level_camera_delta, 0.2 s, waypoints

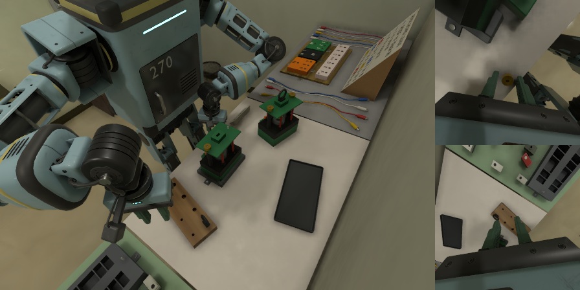R -176 453 207, 0 100 0, -99 0 -12, 30. L -80 716 699, 0 100 0, -96 0 27, 37. Base. Camera 731, -7 75 66, 100 10 0

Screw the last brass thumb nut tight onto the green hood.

R500500500 L500500500500500500466
